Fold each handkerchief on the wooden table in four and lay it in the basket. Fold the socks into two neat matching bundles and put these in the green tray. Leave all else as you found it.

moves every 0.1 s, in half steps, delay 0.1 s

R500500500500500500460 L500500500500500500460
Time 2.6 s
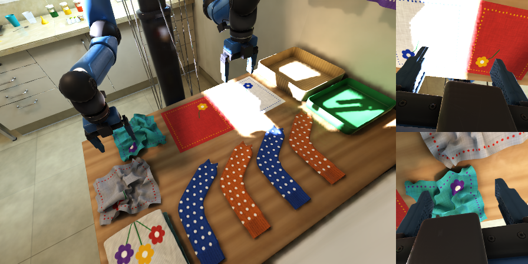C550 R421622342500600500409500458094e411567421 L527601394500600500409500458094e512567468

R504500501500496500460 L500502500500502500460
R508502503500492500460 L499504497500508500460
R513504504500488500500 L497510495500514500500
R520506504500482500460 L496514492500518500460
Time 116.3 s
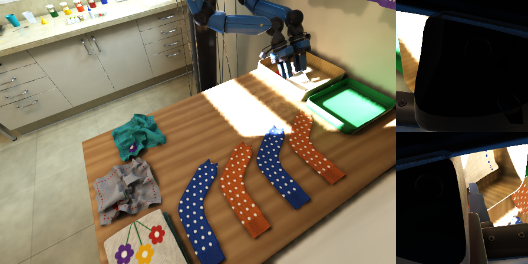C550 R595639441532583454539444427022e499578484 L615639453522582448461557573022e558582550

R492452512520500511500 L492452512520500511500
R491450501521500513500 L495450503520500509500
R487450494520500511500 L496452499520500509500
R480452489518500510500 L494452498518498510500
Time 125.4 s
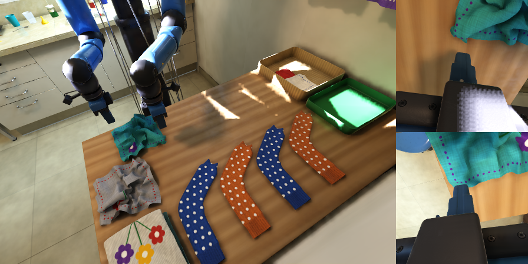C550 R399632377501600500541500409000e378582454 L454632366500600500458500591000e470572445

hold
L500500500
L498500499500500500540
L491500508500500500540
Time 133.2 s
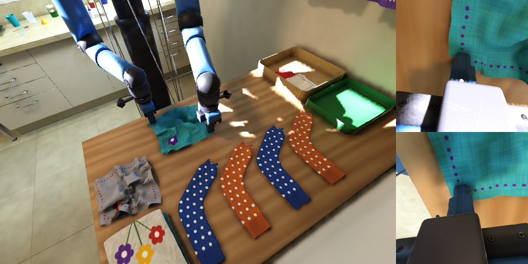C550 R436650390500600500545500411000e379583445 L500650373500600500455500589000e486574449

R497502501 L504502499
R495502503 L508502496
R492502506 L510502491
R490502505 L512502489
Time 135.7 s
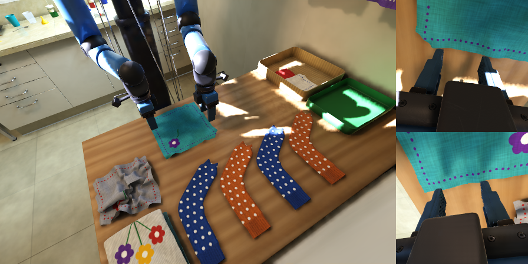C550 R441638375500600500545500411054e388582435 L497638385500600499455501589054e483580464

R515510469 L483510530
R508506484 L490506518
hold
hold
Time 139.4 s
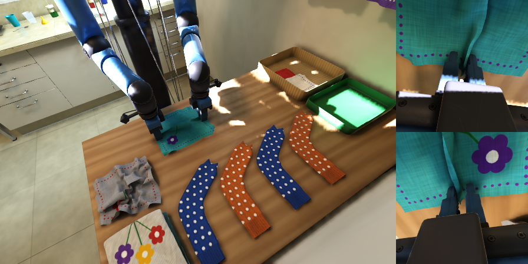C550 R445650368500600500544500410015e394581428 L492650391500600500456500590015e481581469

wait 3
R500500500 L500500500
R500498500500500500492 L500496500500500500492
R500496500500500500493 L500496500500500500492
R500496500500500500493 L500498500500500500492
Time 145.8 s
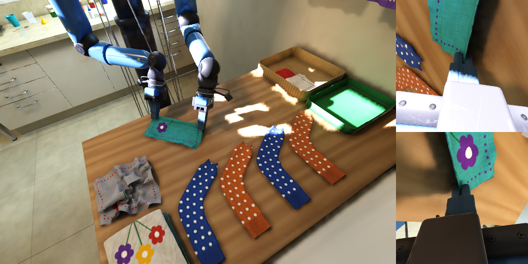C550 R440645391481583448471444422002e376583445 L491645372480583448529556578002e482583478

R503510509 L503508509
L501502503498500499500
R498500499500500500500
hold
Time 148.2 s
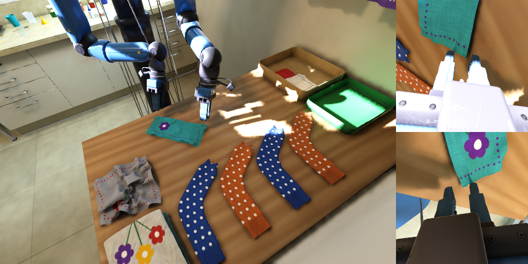C550 R443640400485590458469456416024e375583445 L494640381485589458531545584024e481583482

R503498499
hold
hold
hold
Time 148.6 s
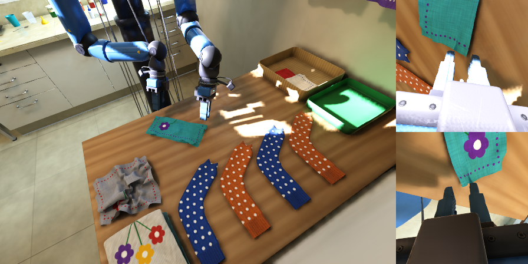C550 R443640400484590459469456416024e375583445 L494640381485590459531544584024e481583482

hold
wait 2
R500500500501500498530 L500500500500500500530
R499500496501498498500 L499498502502498501500
R497498491503494499500 L499498504503494499500
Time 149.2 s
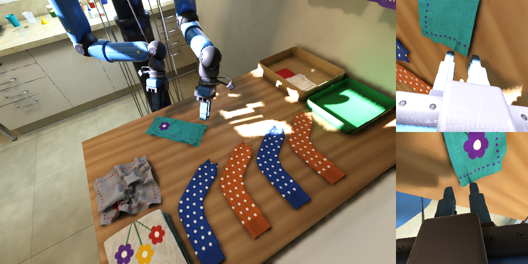C550 R443640400485590459469457415024e375583445 L494640381485590459531544585024e481583482

R496498486503490499500 L499498504503490499500
R497498484503488499500 L498498506504488499500
R498496480505484497500 L497496508504486499500
R496496475505482497500 L497496509504482499500
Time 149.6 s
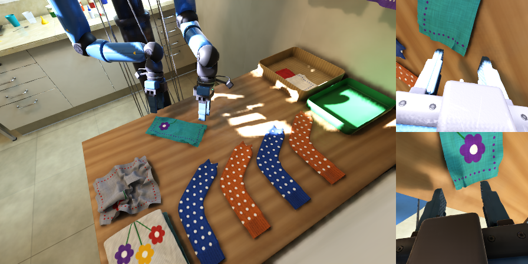C550 R443639397489591460476459412054e374583446 L494639382489591460524541588054e480583483

R497496472505480497500 L494498511506480500500
R498496468507476498500 L492496510508478501500
R501496466507474498500 L490496511508476501500
R501498466507474498500 L490498511508476501500
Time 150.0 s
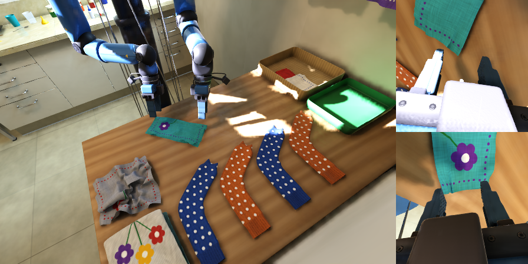C550 R442639390497593464490464407054e373583447 L493638385495593464509537593054e480583484

R503498467507474498500 L490498511508474501500
R505496468507474498500 L488498511508474501500
R504498470508474501500 L485498512508474501500
R506498470508474501500 L485498512508474503500
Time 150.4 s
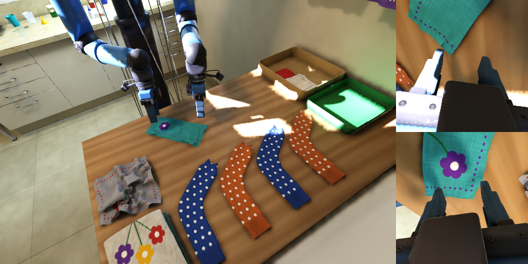C550 R443638383505595470509470405054e375583447 L490638387501595469490531595054e479583484

R508498471506474500500 L484500509508476503500
R509498473506474500500 L484500509509476503500
R511500474508474501500 L483500507509474503500
R510500476508474503500 L483500507507474504500
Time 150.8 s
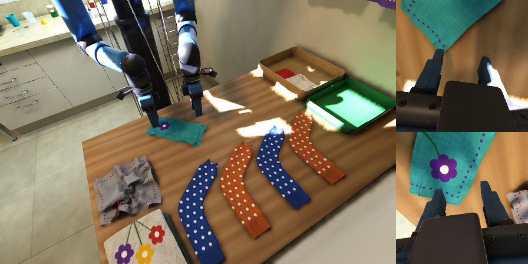C550 R445638377510597478528475407054e379583445 L487638389505597476471524593054e479583484

R512498477508474503500 L483500507507474504500
R513500479508472503500 L481498506507474504500
R513500479508470503500 L479500506507472504500
R513500479508468503500 L478500508506468506500
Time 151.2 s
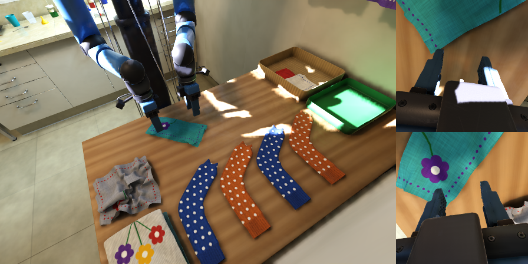C550 R448638371512598486548482414054e385583439 L482638391506598482452519586054e479583481

R516500478507468504500 L477500505506466506500
R518500479508466507500 L475500504508466507500
R518500483509466505500 L476502502508466509500
R518502485507466504500 L476504502506466508500
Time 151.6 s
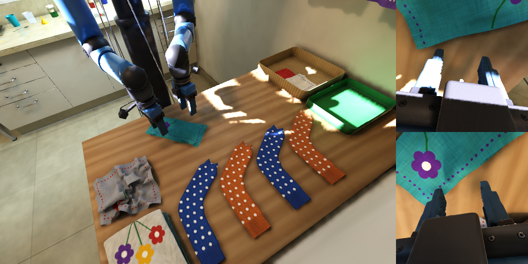C550 R451638367511599495569489429054e392582431 L477638392505599489431511571054e478583479

R517504487506466506500 L477504499504468508500
R518502489506468506500 L478504497504470508500
R517504493504472506500 L479504495504472508500
R516506497504474506500 L479504493504474508500
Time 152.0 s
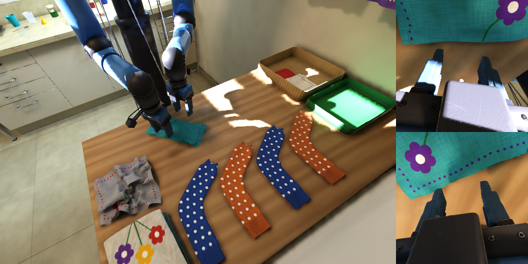C550 R455639364507600503585495448054e398579423 L472639391501600493415505552054e478582476

R513506500503478505500 L484506492503478505500
R509506503501484503500 L486506491501484504500
R509506505501490503500 L488506492501488504500
R506506506501494503500 L492506491
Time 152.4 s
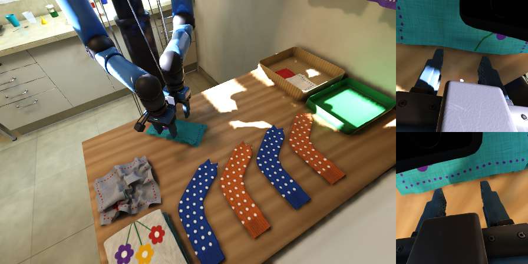C550 R458641364503600505592499461054e402578420 L469641389498600494408500539054e477582473

R504510508 L496510492500498500500
R504514508500498500500 L496516492
R502520507 L497520495
R501522504 L499520497
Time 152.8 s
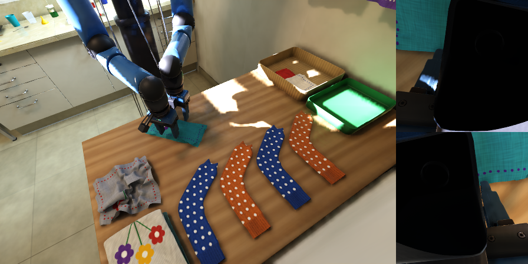C550 R459644366502600506593500464054e403577420 L468644388498600494407500537054e477581471

R501512503 L499512497
R501502503
hold
hold
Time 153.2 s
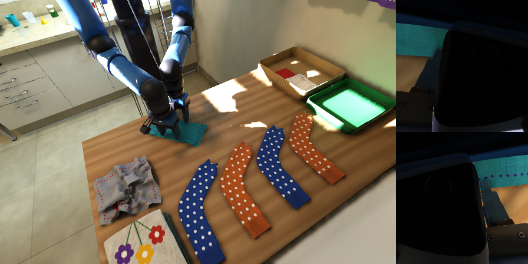C550 R459646366502600506593500464054e403577420 L467646387498600494407500537054e477581470

hold
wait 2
R498508499 L500508500
R499518497 L499518497
R499520497 L499520496
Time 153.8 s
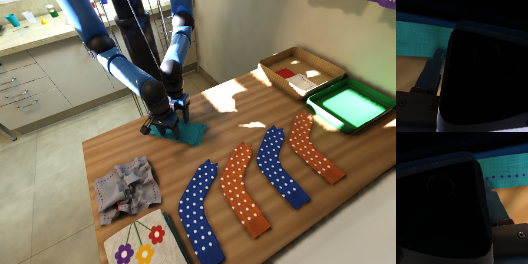C550 R459647366502600506593500464054e403577420 L467647387498600495407500537054e477581470

R501516498 L499518497
R501510498
L500502500
hold
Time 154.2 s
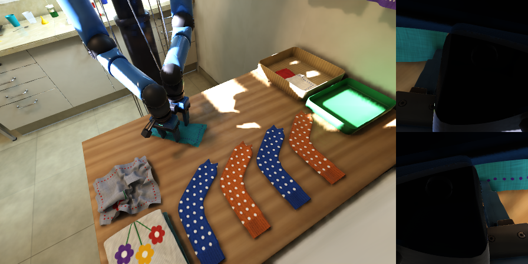C550 R459650366502600506593500464054e404577419 L467650387498600494407500537054e477581469

hold
R500502500500500500494 L500502500500500500494
hold
hold
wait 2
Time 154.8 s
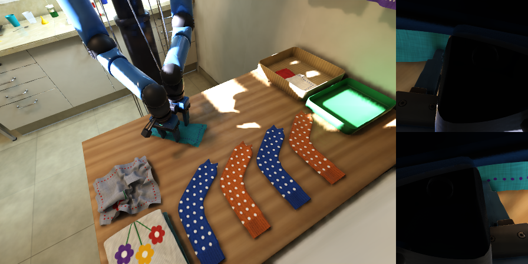C550 R459650366502600506593500464050e404577419 L467650387498600494407500537050e477581469

hold
R500502500500500500496 L500502500500500500496
hold
R500502500500500500494 L500504500500500500494
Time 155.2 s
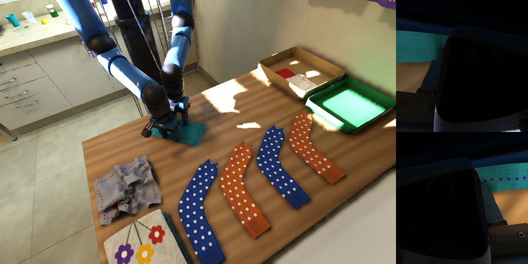C550 R459650366502600505593500464044e404577419 L467650387498600494407500537044e477581469

hold
hold
hold
R500502500500500500495 L502502501500498500495
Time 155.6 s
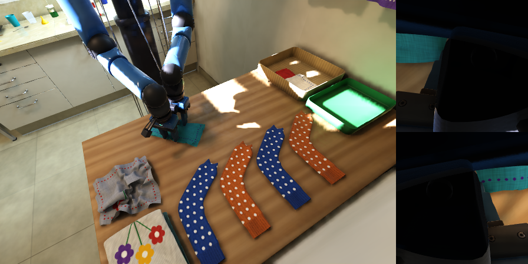C550 R459650366502600505593500464038e404577419 L467650386497600494407500537038e477581469

hold
hold
hold
R498502499502500501495 L499504502500500500495
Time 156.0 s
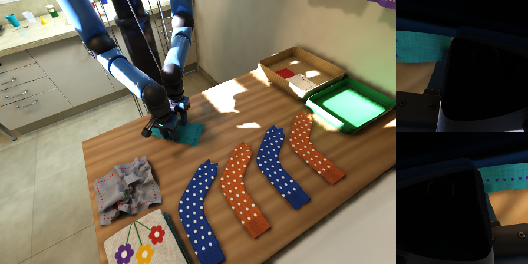C550 R459650366502600505593500463033e404577419 L467650386497600494407500536033e477581469

hold
R500502500
hold
R500502500500500500495 L500502500501500498495
hold
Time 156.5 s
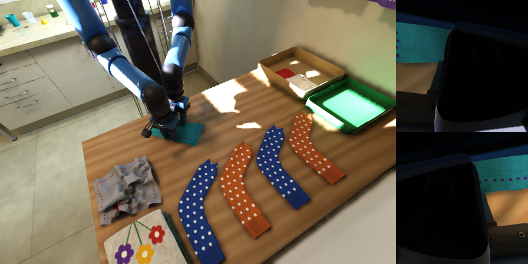C550 R459650366502600506593501464028e404577419 L467650386497600494407500536028e477581469

L502504501
hold
hold
R499502502500500500495 L500504500500500500495
hold
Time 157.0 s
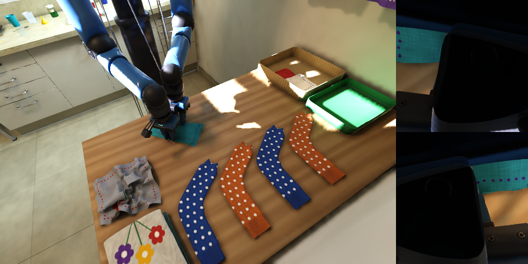C550 R459650366502600506593500464023e404577419 L467650386498600494407500536023e477581469

hold
L502502501
R500502500500500500496 L502502501500500500496
hold
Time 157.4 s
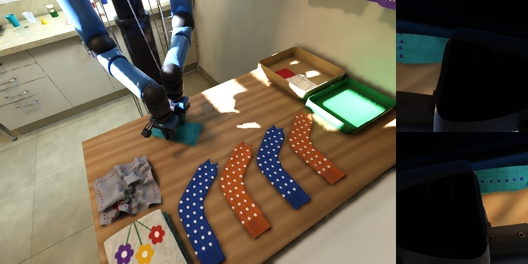C550 R459650366502600506593500464018e404577419 L467650386498600494407500536018e477581469

hold
hold
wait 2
R500500500 L500500500
R500498500500500500493 L500498500500500500493
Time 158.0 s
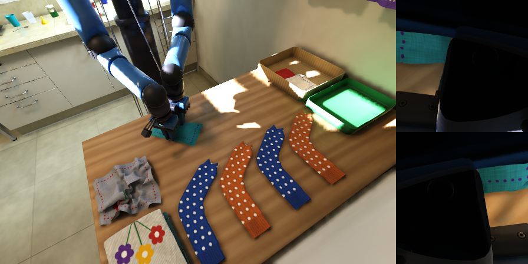C550 R459650366502600506593500464014e404577419 L467650386498600494407500536014e477581469

R500498500500500500493 L500498500500500500493
R500498500500500500493 L499498502500500500493
hold
hold
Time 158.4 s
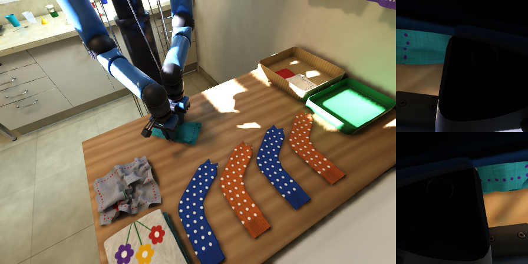C550 R459650366502600506593500464006e404577419 L467650387498600494407500536005e477581469

R500498500500500500495 L500500500500500500495
hold
R500500500
hold
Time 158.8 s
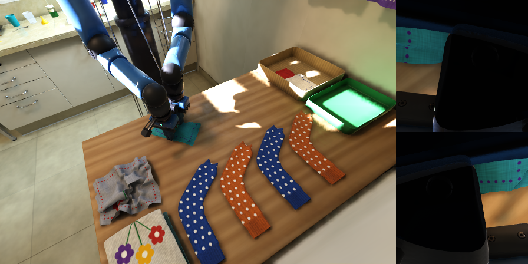C550 R459650366502600506593500464002e404577419 L467650387498600494407500536002e477581469

hold
R500488500 L500488500
R500474500 L502472501
R500458500501502498500 L502458501501502498500
R498448499499504497500 L502448501499504497500
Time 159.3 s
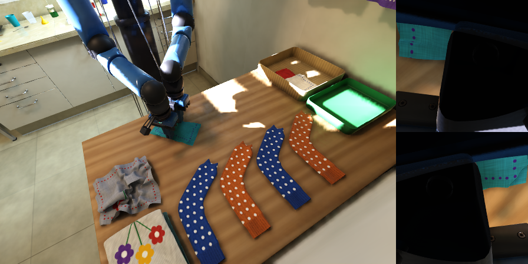C550 R459646366502600506593500463002e403577420 L467646387498600494407500536002e477581469

R498438499499506497500 L504438499499506497500
R500432500499508496500 L507432498499508496500
R504430499497510495500 L512430496498510493500
R509430499498514493500 L519430494496514492500
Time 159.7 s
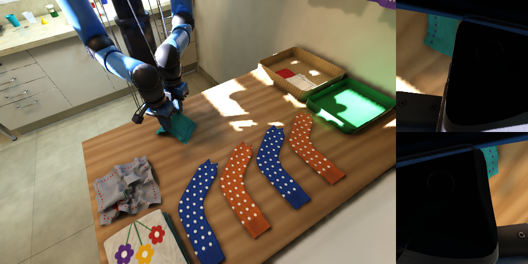C550 R459632366506600504591496458002e401578421 L469632386500600493409503541002e477581470

R516430497495520490500 L531430489495520490500
R525432494493526489500 L541432484494526487500
R531438496491530489500 L551438481492530485500
R538446494492530487500 L557446481492530487500
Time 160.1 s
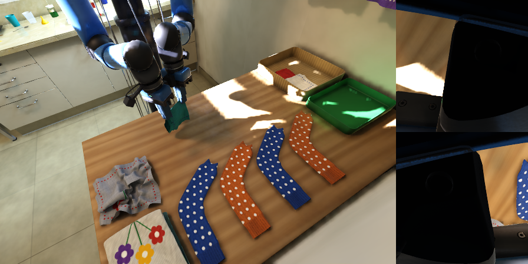C550 R463616365513599498582488444002e401578422 L476616384506599488418512556002e477581468

R542460495491528489500 L557460481491528489500
R544470496491526490500 L559472482491526489500
R546478496491524490500 L561478481491526490500
R550482496491524490500 L565482482491524490500
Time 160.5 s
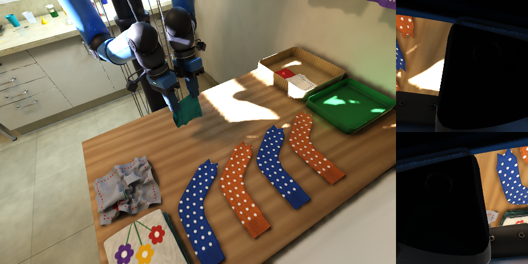C550 R473608364520597487567477429002e404577422 L489608379511597479433523571002e479580466

R558484496490524492500 L569484483491522490500
R562486498492522493500 L572486482490522492500
R559492499492520493500 L568490485491520495500
R554494497493516496500 L561496487493516496500
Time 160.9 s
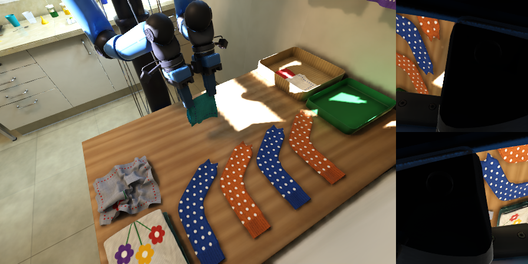C550 R485605363522595477552469421002e410575421 L505605375512595470448532579002e483580465

R541496497495512496500 L546498490495512496500
R528498499497508497500 L532498494497508497500
R513498500498504499500 L516498497497504497500
R504498501498502499500 L504498499
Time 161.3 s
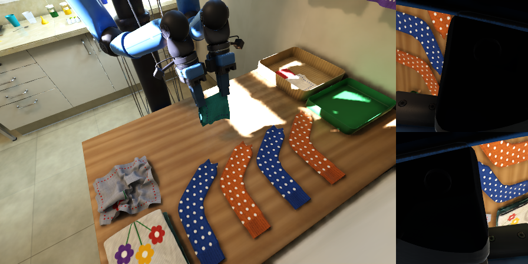C550 R494604363522593472545465418002e416573420 L514604373511593466455535582002e486580464

hold
hold
hold
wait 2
R498500499
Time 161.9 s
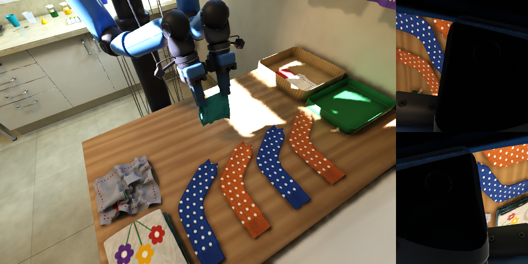C550 R494604363522593471544464418002e416573421 L514604374512593466455536582002e486580465

hold
hold
hold
hold
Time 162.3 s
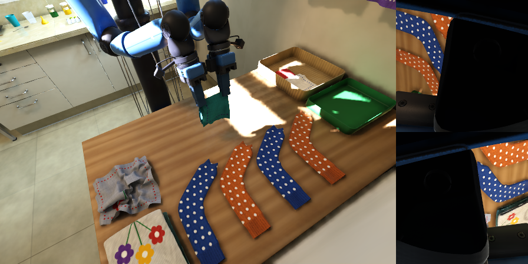C550 R494604363522593471544464418002e416573421 L514604374512593466455536582002e486580465

hold
hold
hold
hold
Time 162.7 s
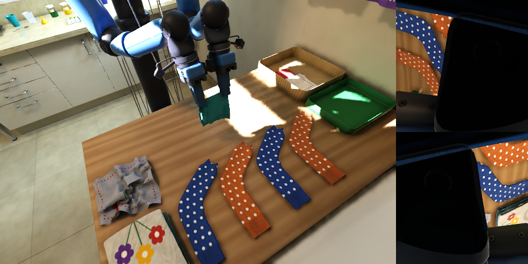C550 R494604363522593471544464418002e416573421 L514604373512593466455536582002e486580465

hold
hold
hold
hold
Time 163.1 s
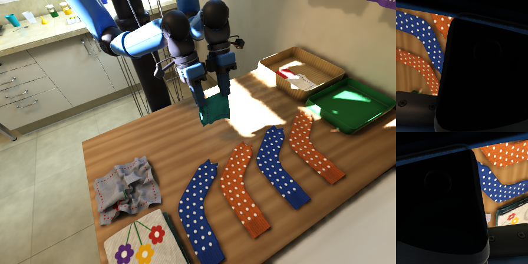C550 R494604363522593471544464418002e416573421 L514604373512593466455536582002e486580465

hold
hold
hold
hold
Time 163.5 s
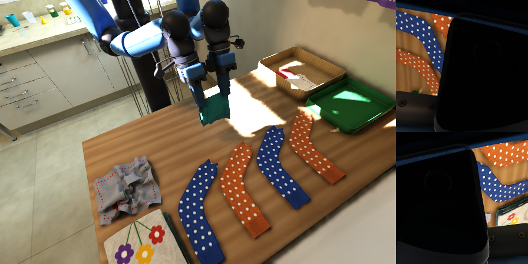C550 R494604363522593471544464418002e416573421 L514604373512593466455536582002e486580465

hold
hold
hold
hold
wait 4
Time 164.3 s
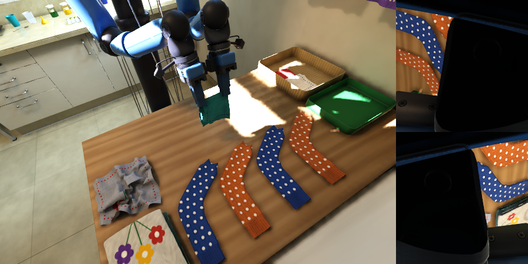C550 R494604363522593471544464418002e416573421 L514604373512593466455536582002e486580465

hold
hold
hold
hold
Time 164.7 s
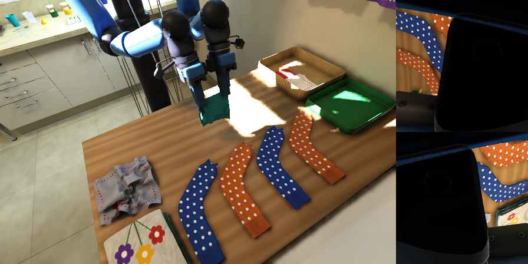C550 R494604363522593471544464418002e416573421 L514604373512593466455536582002e486580465

hold
hold
hold
hold
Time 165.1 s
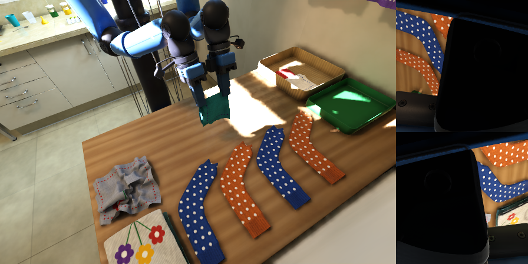C550 R494604363522593471544464418002e416573421 L514604373512593466455536582002e486580465

hold
hold
hold
hold
hold
